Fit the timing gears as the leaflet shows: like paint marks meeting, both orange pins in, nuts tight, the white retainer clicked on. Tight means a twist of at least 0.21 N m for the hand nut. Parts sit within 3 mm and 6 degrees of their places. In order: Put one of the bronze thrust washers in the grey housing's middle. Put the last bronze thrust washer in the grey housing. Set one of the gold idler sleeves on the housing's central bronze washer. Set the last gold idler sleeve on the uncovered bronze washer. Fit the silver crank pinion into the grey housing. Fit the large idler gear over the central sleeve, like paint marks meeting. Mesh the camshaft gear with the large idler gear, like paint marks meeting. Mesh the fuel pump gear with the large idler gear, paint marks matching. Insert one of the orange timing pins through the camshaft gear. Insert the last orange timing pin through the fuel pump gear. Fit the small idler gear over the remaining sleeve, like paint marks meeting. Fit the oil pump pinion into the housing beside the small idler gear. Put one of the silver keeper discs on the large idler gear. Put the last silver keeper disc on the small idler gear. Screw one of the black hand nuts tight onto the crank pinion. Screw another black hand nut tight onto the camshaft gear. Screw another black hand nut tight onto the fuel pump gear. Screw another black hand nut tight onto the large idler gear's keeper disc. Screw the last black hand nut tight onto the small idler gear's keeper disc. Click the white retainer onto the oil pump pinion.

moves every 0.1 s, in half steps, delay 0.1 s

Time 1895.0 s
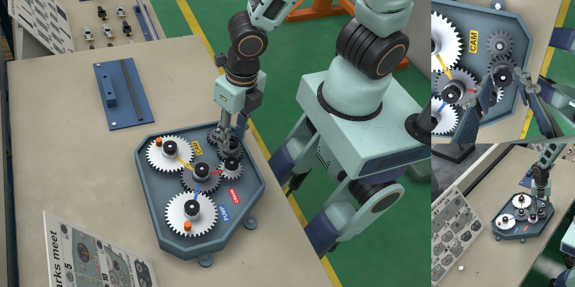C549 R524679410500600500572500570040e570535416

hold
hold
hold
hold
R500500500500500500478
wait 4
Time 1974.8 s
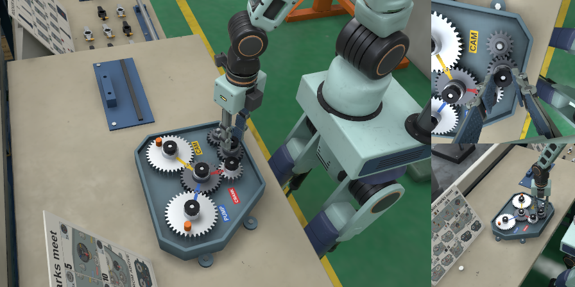C549 R524679410500600500572500570031e570535416

hold
hold
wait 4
R500500500500500500478
hold
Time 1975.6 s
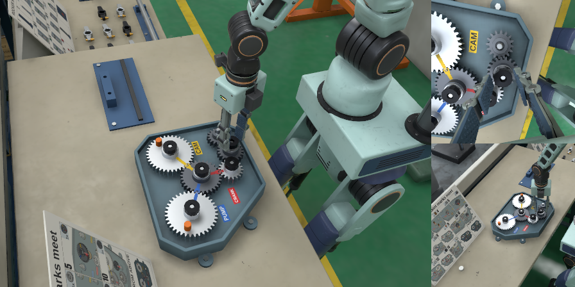C549 R524679410500600500572500570040e570535416

hold
hold
hold
hold
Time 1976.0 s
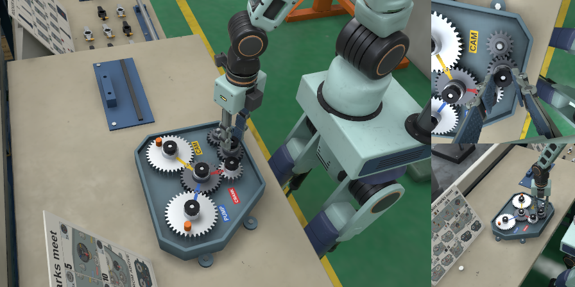C549 R524679410500600500572500570031e570535416

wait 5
R500500500500500500515
R500500500500500500509
hold
hold
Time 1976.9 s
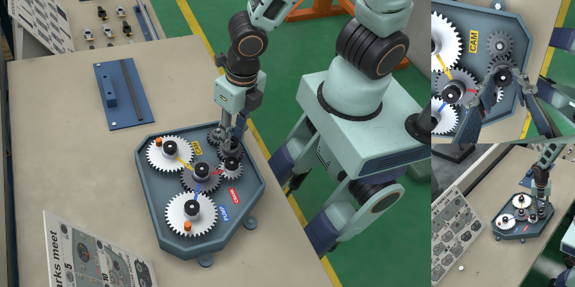C549 R524679410500600500572500570038e570535416

hold
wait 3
R500500500500500500478
hold
hold
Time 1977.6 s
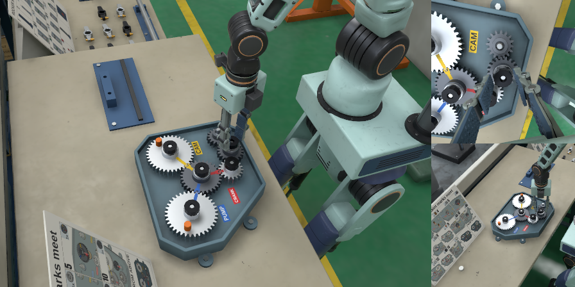C549 R524679410500600500572500570036e570535416

hold
hold
hold
hold
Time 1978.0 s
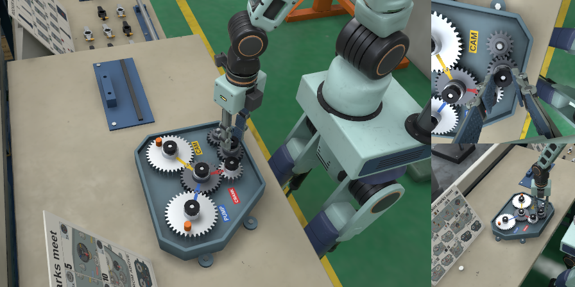C549 R524679410500600500572500570031e570535416

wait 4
R500500500500500500514
R500500500500500500509
hold
hold
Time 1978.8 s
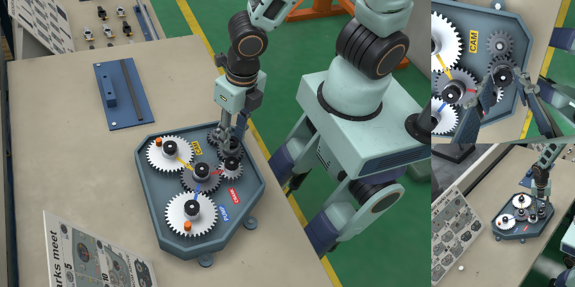C549 R524679410500600500572500570041e570535416

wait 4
R500500500500500500478
hold
hold
hold
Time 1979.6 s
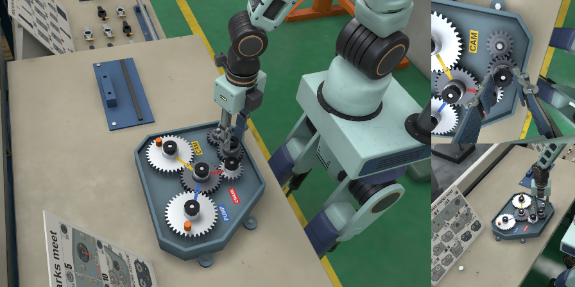C549 R524679410500600500572500570033e570535416

hold
hold
hold
hold
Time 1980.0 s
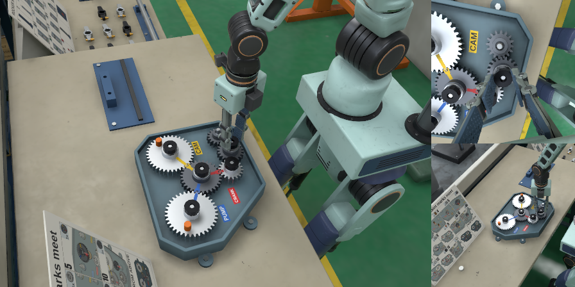C549 R524679410500600500572500570031e570535416

hold
hold
hold
R500500500500500500514
R500500500500500500509
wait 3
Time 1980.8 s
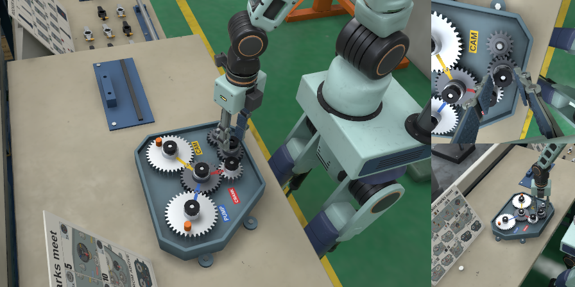C549 R524679410500600500572500570041e570535416

hold
hold
hold
R500500500500500500478
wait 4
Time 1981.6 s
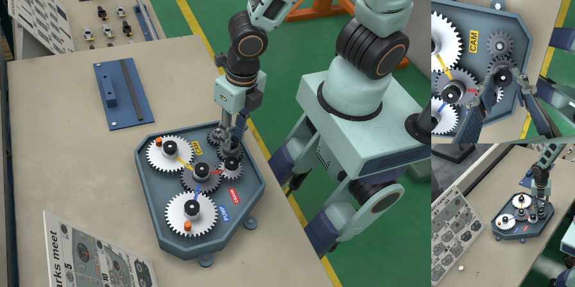C549 R524679410500600500572500570032e570535416

hold
hold
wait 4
R500500500500500500514
R500500500500500500509
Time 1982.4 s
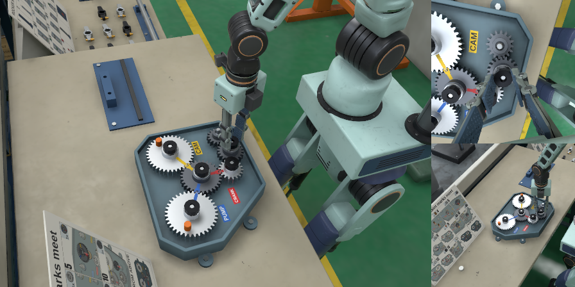C549 R524679410500600500572500570031e570535416

hold
hold
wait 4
R500500500500500500478
hold
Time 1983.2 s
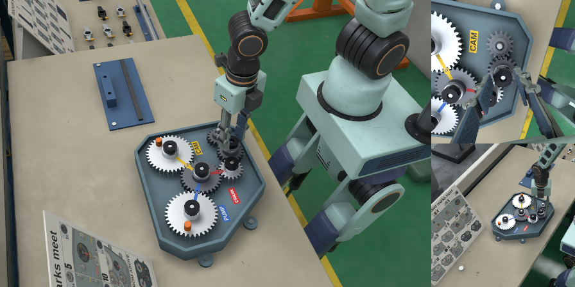C549 R524679410500600500572500570041e570535416

hold
hold
hold
hold
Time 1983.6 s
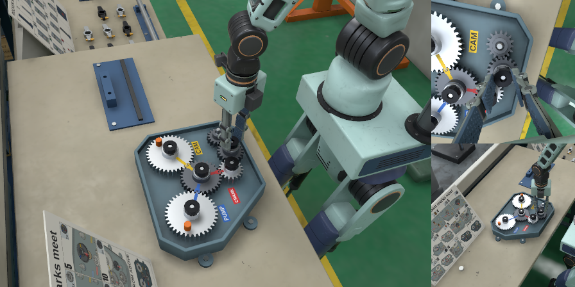C549 R524679410500600500572500570032e570535416

hold
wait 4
R500500500500500500514
R500500500500500500509
hold
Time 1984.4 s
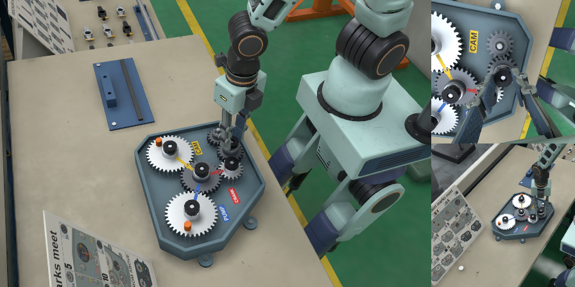C549 R524679410500600500572500570034e570535416

hold
hold
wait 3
R500500500500500500478
hold
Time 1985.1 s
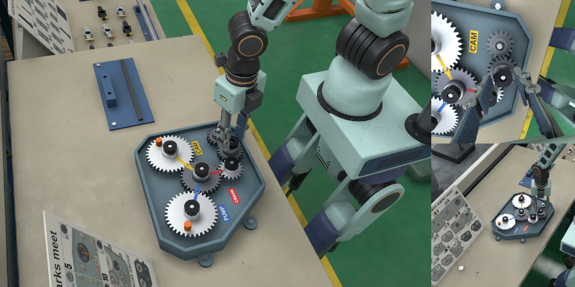C549 R524679410500600500572500570040e570535416

hold
hold
hold
hold
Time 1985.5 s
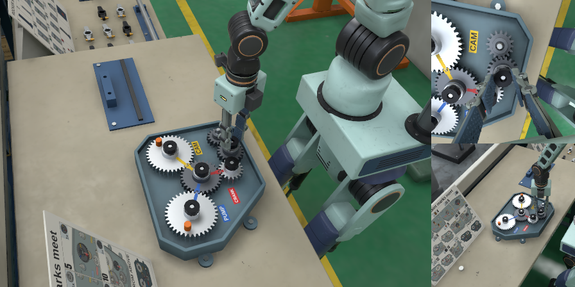C549 R524679410500600500572500570032e570535416

hold
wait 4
R500500500500500500515
R500500500500500500509
hold
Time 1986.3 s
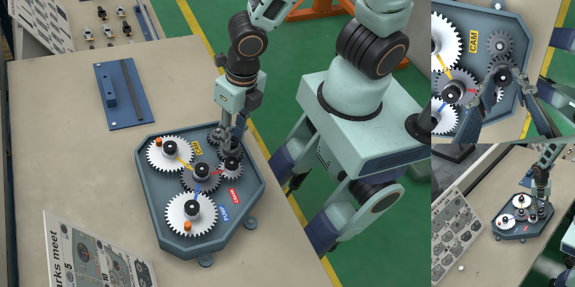C549 R524679410500600500572500570037e570535416

hold
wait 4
R500500500500500500478
hold
hold
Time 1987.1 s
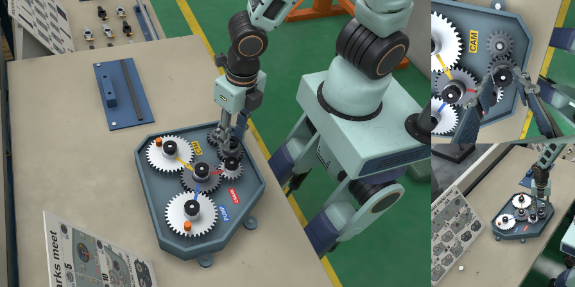C549 R524679410500600500572500570035e570535416

hold
hold
hold
hold
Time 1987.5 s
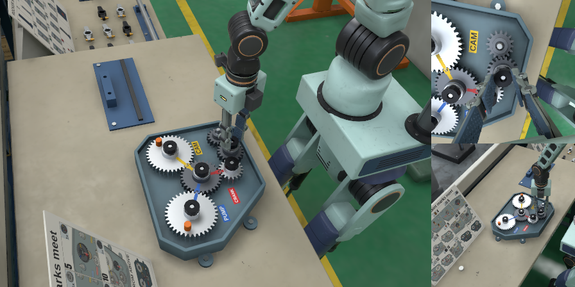C549 R524679410500600500572500570031e570535416

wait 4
R500500500500500500514
R500500500500500500509
hold
hold
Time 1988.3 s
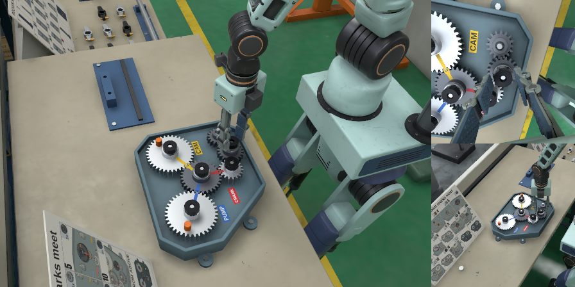C549 R524679410500600500572500570040e570535416

hold
hold
hold
hold
R500500500500500500478
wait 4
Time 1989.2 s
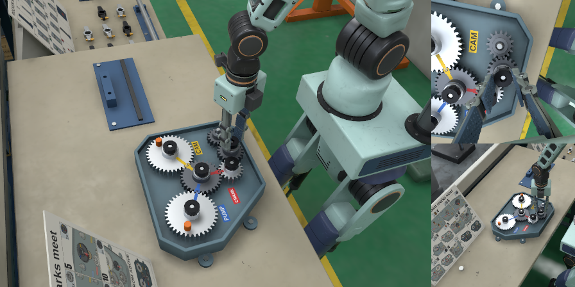C549 R524679410500600500572500570032e570535417

hold
hold
hold
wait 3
R500500500500500500514
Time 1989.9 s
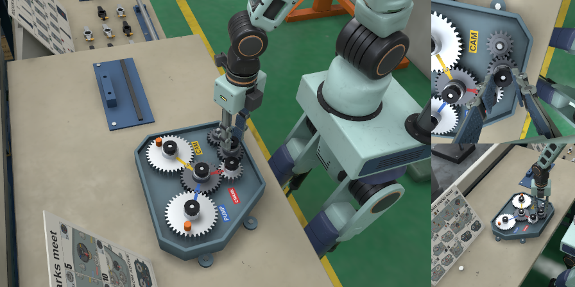C549 R524679410500600500572500570031e570535416

R500500500500500500509
hold
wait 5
R500500500500500500478
hold
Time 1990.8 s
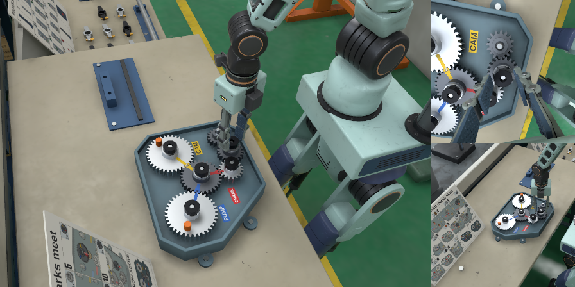C549 R524679410500600500572500570041e570535416

hold
hold
hold
hold
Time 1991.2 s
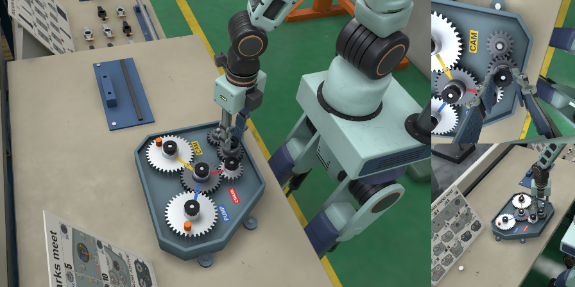C549 R524679410500600500572500570032e570535416

hold
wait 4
R500500500500500500514
R500500500500500500509
hold
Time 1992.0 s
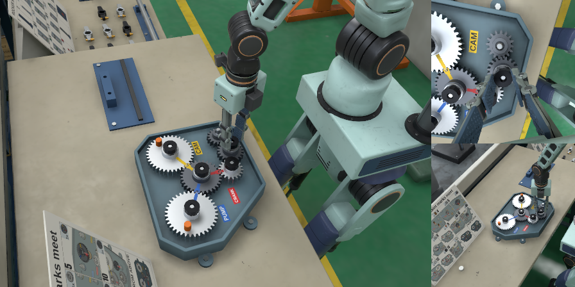C549 R524679410500600500572500570032e570535416

hold
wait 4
R500500500500500500478
hold
hold
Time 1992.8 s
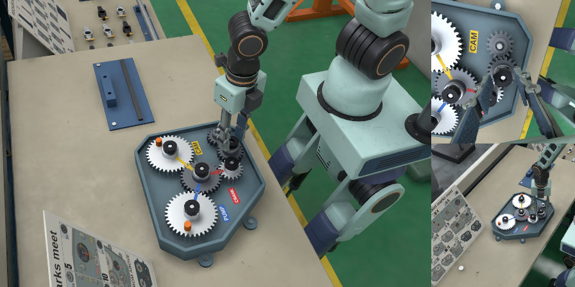C549 R524679410500600500572500570039e570535416

hold
hold
hold
hold
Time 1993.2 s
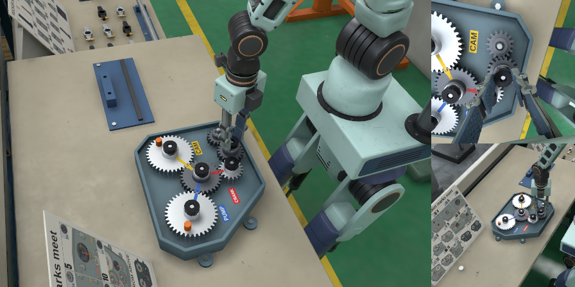C549 R524679410500600500572500570031e570535416

hold
hold
hold
hold
R500500500500500500514
R500500500500500500509
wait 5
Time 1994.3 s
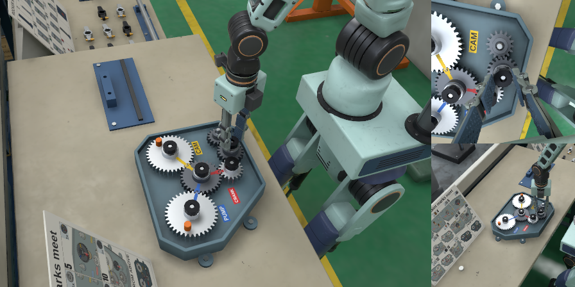C549 R524679410500600500572500570038e570535416

hold
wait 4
R500500500500500500478
hold
hold
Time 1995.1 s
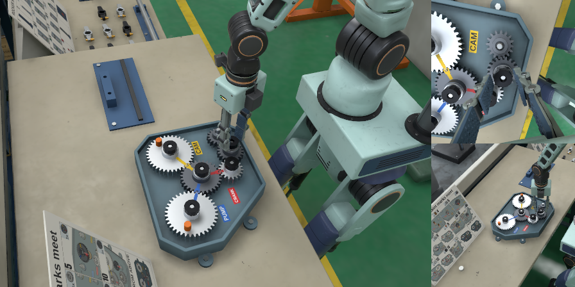C549 R524679410500600500572500570036e570535416

hold
hold
hold
hold
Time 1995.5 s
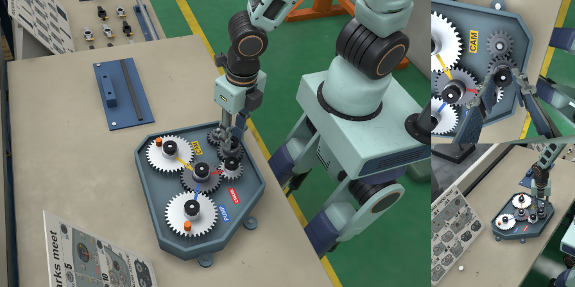C549 R524679410500600500572500570031e570535416

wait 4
R500500500500500500515
R500500500500500500509
hold
hold
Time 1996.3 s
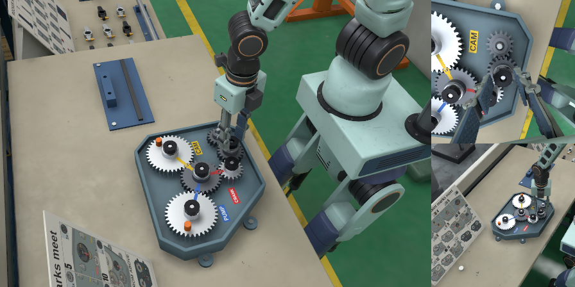C549 R524679410500600500572500570040e570535416

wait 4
R500500500500500500478
hold
hold
hold
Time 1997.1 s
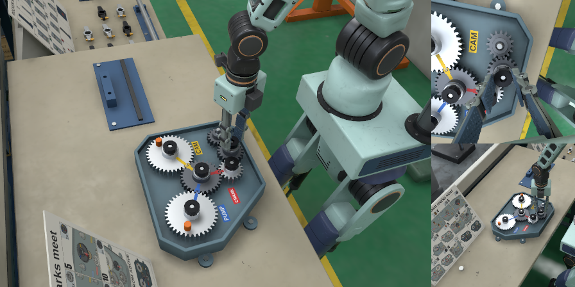C549 R524679410500600500572500570032e570535416

hold
hold
hold
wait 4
R500500500500500500514
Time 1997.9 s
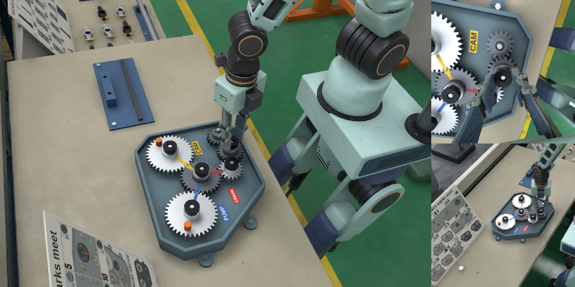C549 R524679410500600500572500570031e570535416

R500500500500500500509
hold
hold
hold
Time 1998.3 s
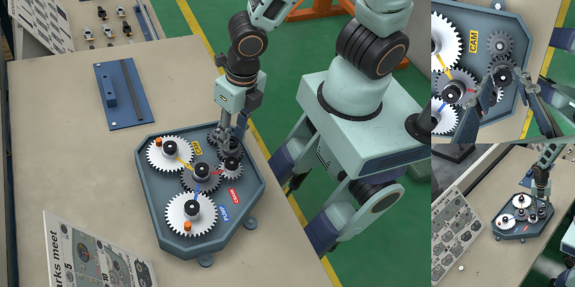C549 R524679410500600500572500570041e570535416

hold
hold
hold
R500500500500500500478
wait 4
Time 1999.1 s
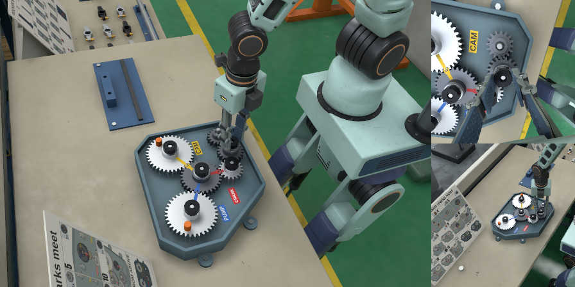C549 R524679410500600500572500570032e570535416

hold
hold
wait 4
R500500500500500500514
R500500500500500500509
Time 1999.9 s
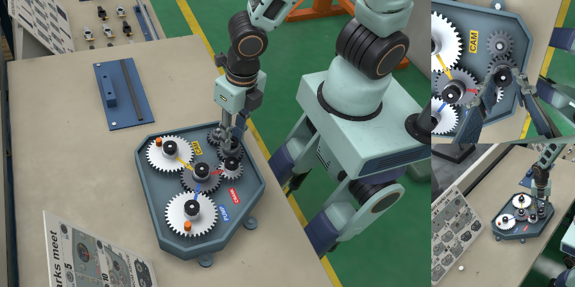C549 R524679410500600500572500570031e570535416

hold
hold
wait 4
R500500500500500500478
hold
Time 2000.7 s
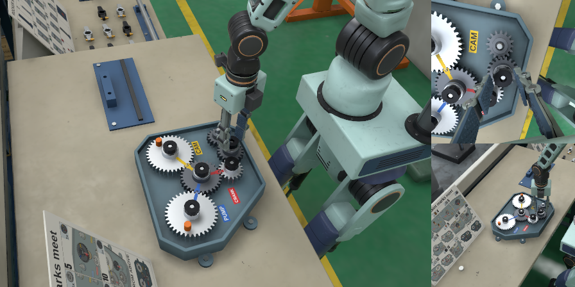C549 R524679410500600500572500570041e570535416

hold
hold
hold
hold
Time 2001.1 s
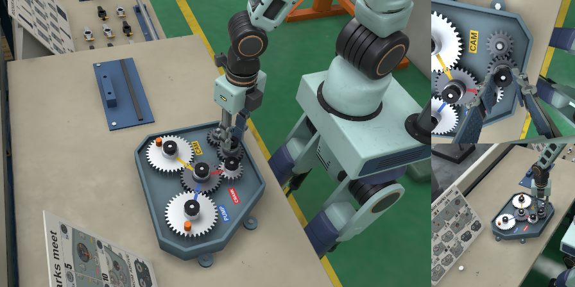C549 R524679410500600500572500570032e570535416

hold
hold
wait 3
R500500500500500500514
R500500500500500500509
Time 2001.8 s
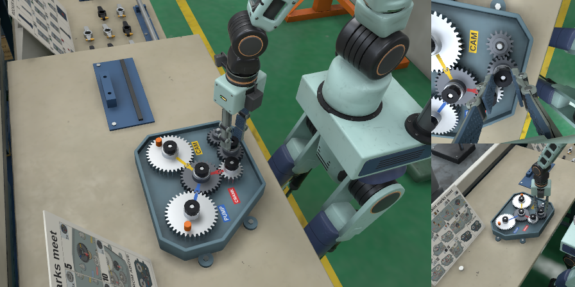C549 R524679410500600500572500570032e570535416

hold
hold
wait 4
R500500500500500500478
hold
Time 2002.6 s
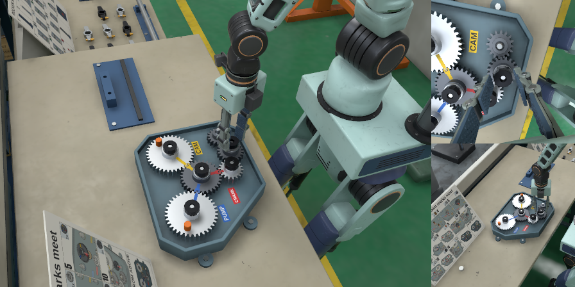C549 R524679410500600500572500570040e570535416

hold
hold
hold
hold
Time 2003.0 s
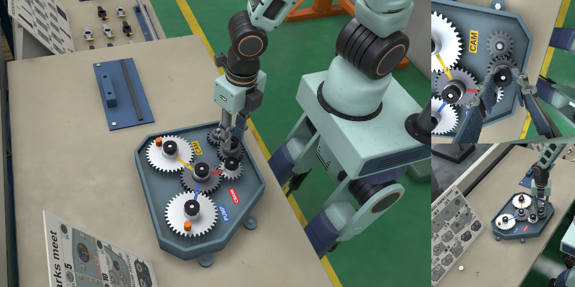C549 R524679410500600500572500570032e570535416

hold
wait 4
R500500500500500500514
R500500500500500500509
hold
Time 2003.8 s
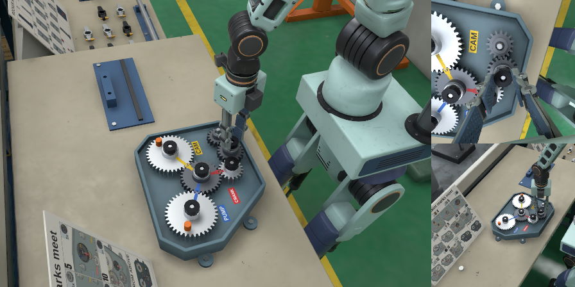C549 R524679410500600500572500570033e570535416

hold
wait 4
R500500500500500500478
hold
hold
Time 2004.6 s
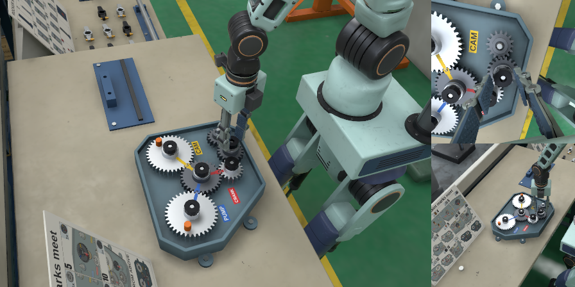C549 R524679410500600500572500570038e570535416

hold
hold
hold
hold
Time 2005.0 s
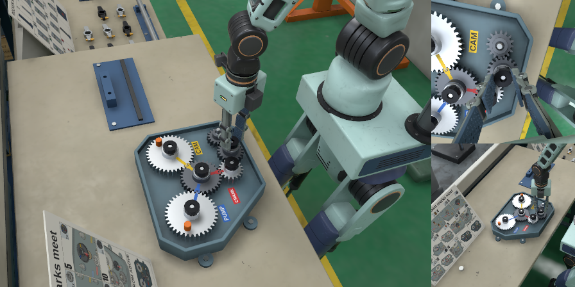C549 R524679410500600500572500570031e570535416

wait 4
R500500500500500500514
R500500500500500500509
hold
hold
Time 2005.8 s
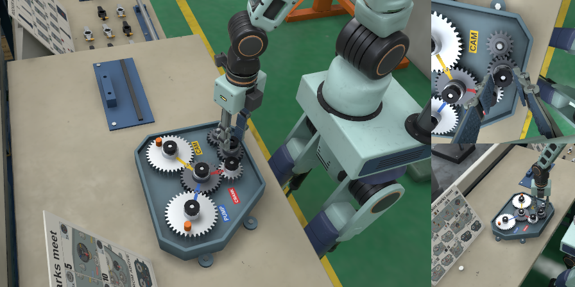C549 R524679410500600500572500570041e570535416

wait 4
R500500500500500500478
hold
hold
hold
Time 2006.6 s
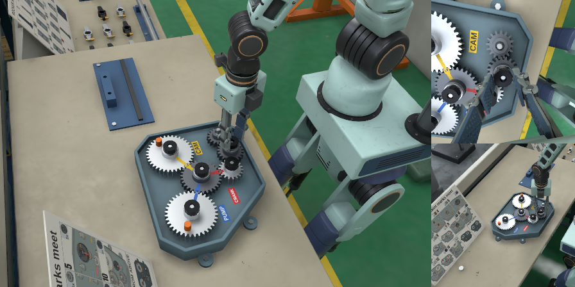C549 R524679410500600500572500570032e570535416

hold
hold
hold
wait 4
R500500500500500500515
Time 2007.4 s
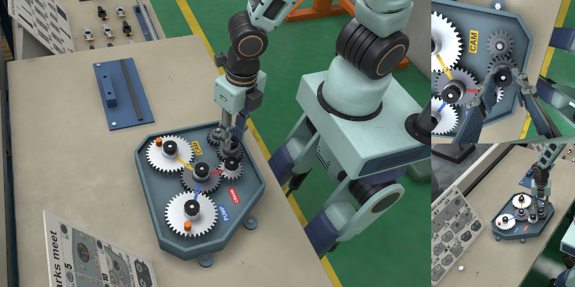C549 R524679410500600500572500570031e570535416

R500500500500500500509
hold
hold
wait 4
R500500500500500500478
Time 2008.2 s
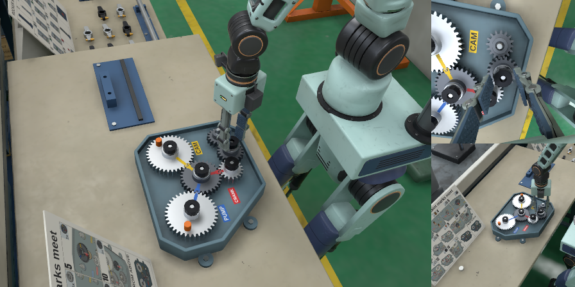C549 R524679410500600500572500570041e570535416

hold
hold
hold
hold
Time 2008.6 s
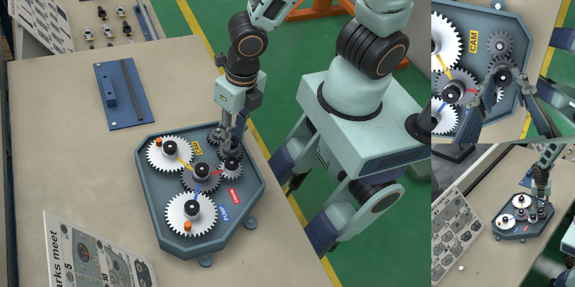C549 R524679410500600500572500570032e570535416

hold
hold
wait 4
R500500500500500500515
R500500500500500500509
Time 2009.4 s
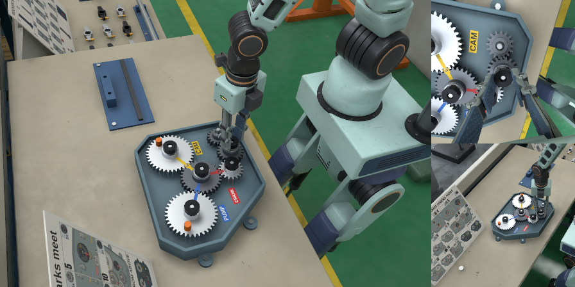C549 R524679410500600500572500570031e570535416

hold
hold
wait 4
R500500500500500500478
hold
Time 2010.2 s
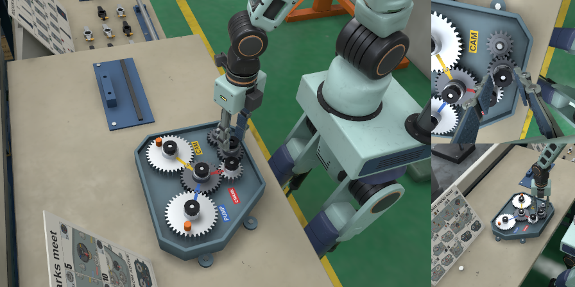C549 R524679410500600500572500570041e570535416

hold
hold
hold
hold
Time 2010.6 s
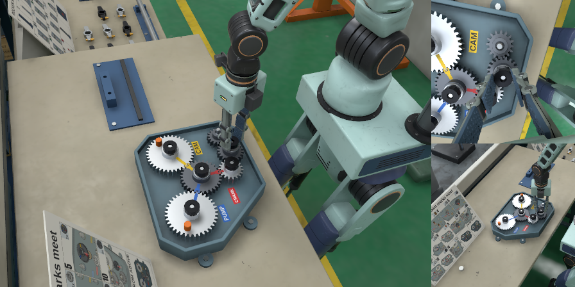C549 R524679410500600500572500570032e570535416

hold
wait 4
R500500500500500500514
R500500500500500500509
hold
